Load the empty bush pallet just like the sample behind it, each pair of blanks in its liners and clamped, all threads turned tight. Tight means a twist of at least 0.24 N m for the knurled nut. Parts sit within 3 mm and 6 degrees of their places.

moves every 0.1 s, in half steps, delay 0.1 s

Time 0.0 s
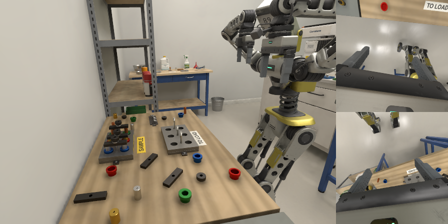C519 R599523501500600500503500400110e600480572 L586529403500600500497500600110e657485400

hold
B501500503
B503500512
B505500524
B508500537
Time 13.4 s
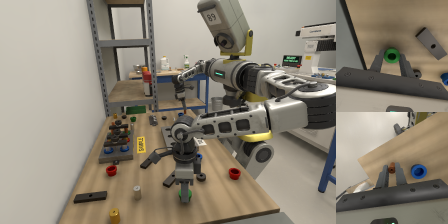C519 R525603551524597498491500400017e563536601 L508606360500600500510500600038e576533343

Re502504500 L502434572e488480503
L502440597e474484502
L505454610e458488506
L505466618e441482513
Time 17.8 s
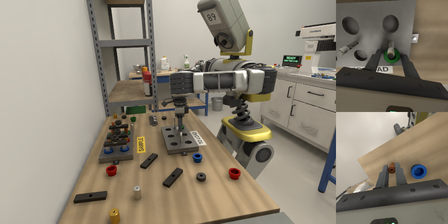C519 R525603551524597498491500400017e563537601 L512604476500600500510500600052e510531406

R494462485 L500462494
R484452452 L508458457500496498500e511466452
R473452418 L516466416501492496500
R467462395500500500500 L522482389500488494500
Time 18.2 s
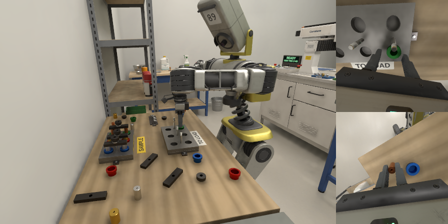C519 R524597547523597498490500400017e558536601 L513598472500600499509500600052e511527402

R467474385 L528494382500486494505
R470482382 L536500380498482492500
R475486378e365456416 L540502381499480490500
R479490375 L542504382499478488500e590500389
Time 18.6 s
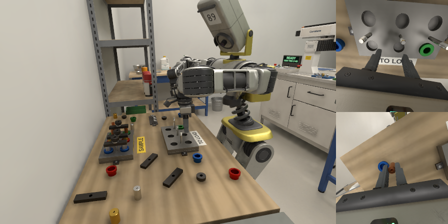C519 R517591523524597499491501400017e528527591 L518595448505600500498500600052e522525377

R481494377 L547506383499476488500e604500395
R485496376 L552506388501476489500e619508408
R490500379 L557508389501476489500e636514416
R495504392 L561506390501478489500
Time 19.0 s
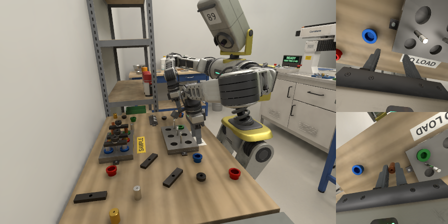C519 R513589497524597499491501400017e504520568 L528596423512599503481499598057e544526355

R498508410 L564506393501478489500
R498514436 L569510398501480489500
R497518464 L570510402500484492500
R498512484 L565512414500488494500
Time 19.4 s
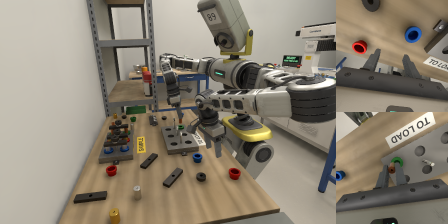C519 R513591478524597498491501400017e494520548 L542598400519598508465499594057e579531343

L554512429500490494500
L539514449
L525514467
L513510484
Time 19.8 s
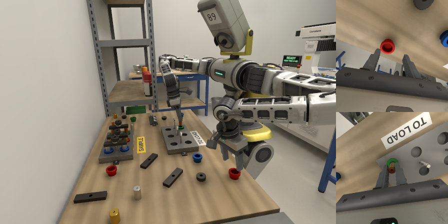C519 R513592475523597498490500400017e494521546 L554600385521597511458499591057e604535346

Le507506502
hold
hold
R500500500
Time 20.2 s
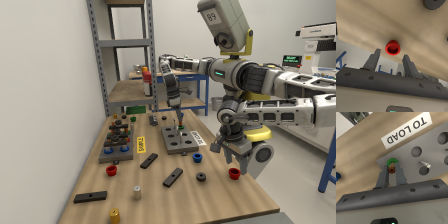C519 R513592476524597498490500400017e494521546 L555602383522597510458500591057e607536347

R500502500 L498502499
R500506500 L496504499
R500508500 L498508499
R500510500 L500510500
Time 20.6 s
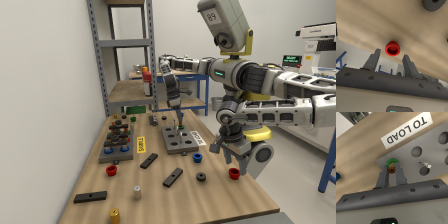C519 R513593476524597498490500400017e494522546 L555602383522597510459500591057e606535346

R500510500 L500512500
R500510500 L500512500
R500510500 L500512500
R500508500 L500510500
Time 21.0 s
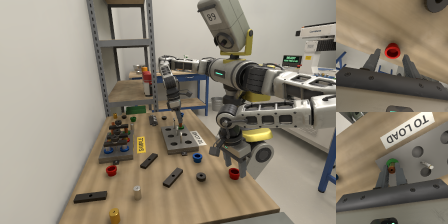C519 R513596476524597498490500400017e493523546 L555605383522597510459500591057e606535346

R498508500 L500508500
R498510500 L500504500500500500460
R500510500 L500502500500500500460
R500510500 L500500500500500500460
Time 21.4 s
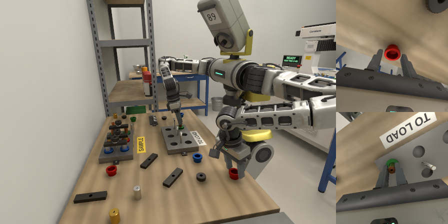C519 R512598476524597498491500400017e493524546 L555606383522597510459500591038e605535346

L500500500500500500490
R500504500500500500513 L500500500500500500490
L500500500500500500490
hold
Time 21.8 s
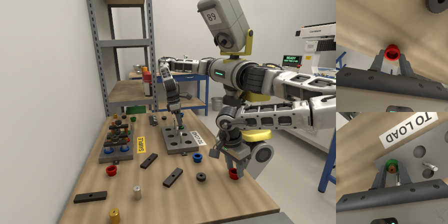C519 R513599476523597498491500400030e493525546 L555606383522597510459500591038e605535346

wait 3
R500478500 L495482505
R496454501 L486464518
R480430511500504500500 L465458548500504500500
R459420525500514498500 L441464579500506500500
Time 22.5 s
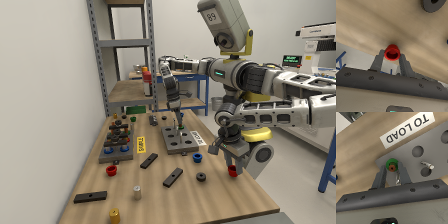C519 R512594476523597498490500400030e494523546 L553602385522597510458500591038e603535345

R428442543499534496500 L430472600500510500500
R407476556499554496500e530494571 L430480608500512500500e324464513
R402500560499568496500e531504566 L433488612502514500500e325466536
R405508555500572498513e528508555 L435490611502514500500e335472558
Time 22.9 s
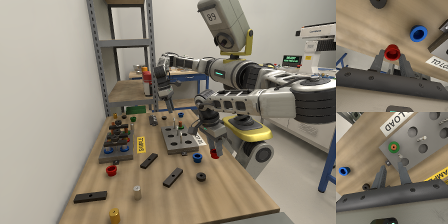C519 R498582484524597492467500405030e499519559 L540596404523597507465501594038e571529344

R414512551500572498500e526510545 L440494614502514501500e350482575
R419510547498572499500 L443496616502514501500
R425510546498572499500 L445498619502514501500
R426510543498572499500 L449500618502512500500
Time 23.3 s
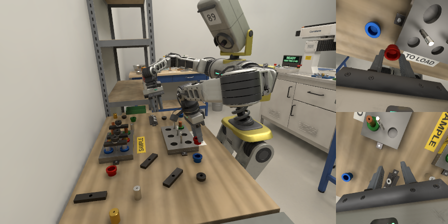C519 R479584495518596479423500436043e504521569 L527595428523597505475501597038e538525359

R428510543496572499500 L457504608500510502500
R430508542496572501500 L465510591500506502500e441506585
R432508540498572500500 L475516564502504501500e464504561
R431508538498572500500 L485520537e480510536
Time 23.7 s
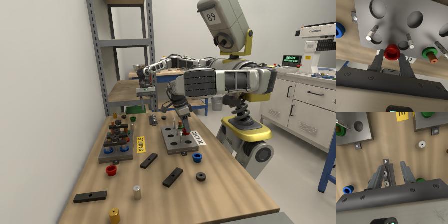C519 R464586504505595470401500484043e508523574 L518595451524597503483501598038e520526380

R434508539496572501500 L493514514
R432508542497572503500
R432510542497574503500
R430508540497574503500e494494491
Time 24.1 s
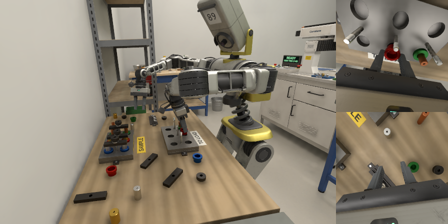C519 R449588513488595470407500537043e510523576 L516598456523597504484500599038e517527385

R428508541497572503500e488492485
R424508544499572502500e484494479
R421510547499572504500e476500471
R417512548499572504500e469502460
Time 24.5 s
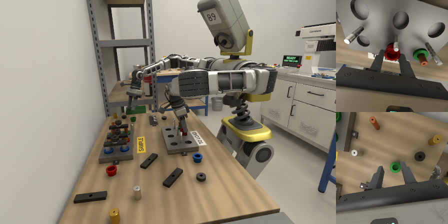C519 R434590522472594478440500580043e507522573 L516598456523597504483500599038e517527385

R410514552499572504500
R405518557499570504500
R412522553501558504500
R424524544501544504500
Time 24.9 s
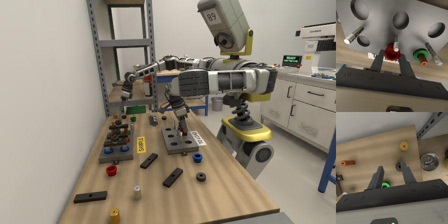C519 R415593533463593495488500599043e500524562 L516598456523597504483500599038e517527385

R448524530500524502500
R468524519
R484516508500502500500
hold
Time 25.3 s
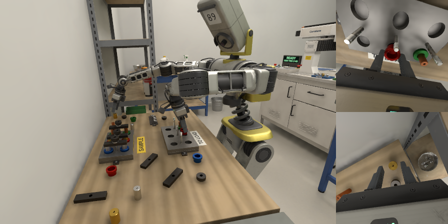C519 R403598540462592503509500600043e494533549 L516598456523597504483500599038e517527385

hold
hold
hold
R500502498 L500502500
R500506498 L500504502
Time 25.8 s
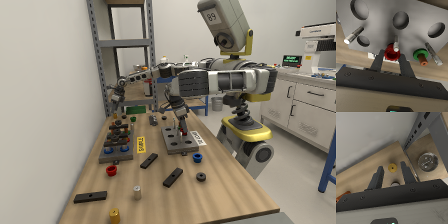C519 R402599541462592503510500600043e493534547 L516598456523597504483500599038e517527385

R500510498 L500508502
R500510498 L500510500
R500510498 L500510500
R500512500 L500510500
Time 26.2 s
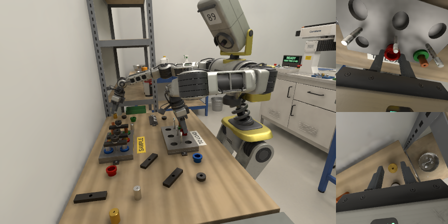C519 R402601540462592503510500600043e493535547 L516600456523597504483500599038e517528385

R500512500 L500510500
R500512500 L500510500
R500512500 L500510500
R500512500 L500508500
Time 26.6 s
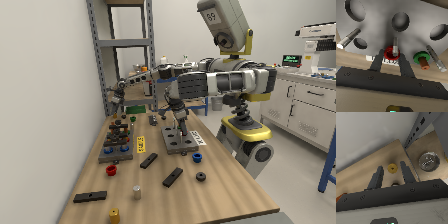C519 R402603540462592503510500600043e493537546 L516602456523597504483500599038e517529385

R500508500 L500506500
R500504500 L500504500
hold
hold
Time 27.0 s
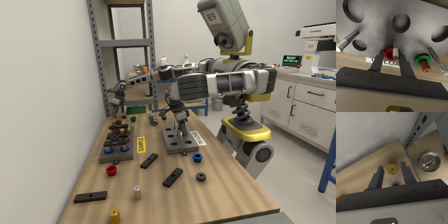C519 R402605540461592503510500600043e493538545 L516603456523597504483500599038e517530386

R500500500500500500460 L500500500500500500514
R500500500500500500460
R500500500500500500464
hold
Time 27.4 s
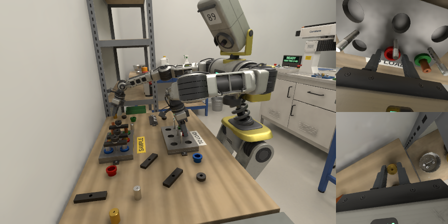C519 R402605540461592503510500600025e493538545 L516603456523597504483500599052e517530386

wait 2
R505482497 L500480500
R514464490 L497460497
R533456475500498502500 L489446488
R554464460 L476440479
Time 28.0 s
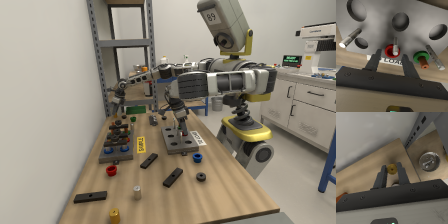C519 R403601539461592504510500600025e494534549 L516599456523597504483500599052e517528385

R566468450500498500500 L464444470499500502500
R580470441500496498500 L440464449498500507500
R593474429500494498500e525448533 L416486430498500509500e520490466
R602480423500494498500e524460529 L408504420499500511500e521496468
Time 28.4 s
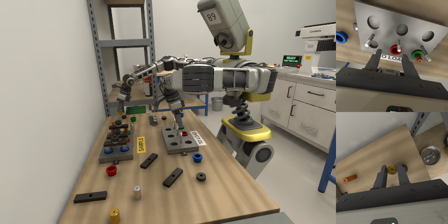C519 R417594529461592503507500600025e499522560 L508588449521598503483500599052e520523380

R604482422500492498500e518480524 L406514421497500513505e515506476
R602482423500492500500 L406518421497500513500e512510481
R600482421500492500500 L406520421497500513500e507510488
R602484421500492498500 L406520421498500515500e506512490
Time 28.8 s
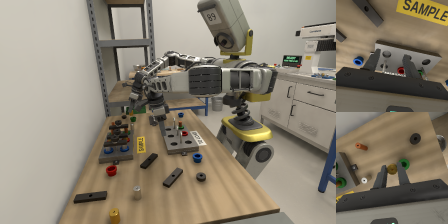C519 R439590513461592501502500600025e503516565 L488590432513599502483500599057e524524374

R602484421500490498500 L406520421496500517500e503510495
R602484421500490500500 L406518421496500517500
R602484421500492500500 L406518421498500515500
R600484421500492500500 L406520423497500513500
